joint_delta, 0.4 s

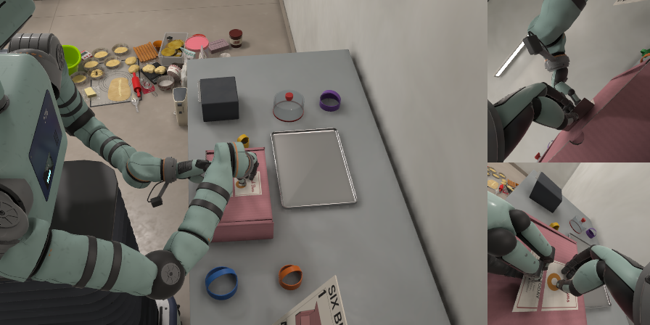R joints 56 11 -51 80 65 -75 26, 483 105 903, 1 0 -100, 52 85 1, 11, tips 13 27 104, 17 50 105, 3 51 105. L joints 1 23 -45 119 -49 -57 89, 419 99 908, 77 -3 -64, -64 5 -77, 0, tips 13 -35 103, 18 -46 104, 4 -46 104. Torso joints 298. Base. Camera 427 -707 1880, 4 66 -75, 100 -8 -2

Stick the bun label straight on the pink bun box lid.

R495497497491495510491501t500500500i500501500m500501501 L504499503500507500495515t500512501i500494501m500494501 B500500500
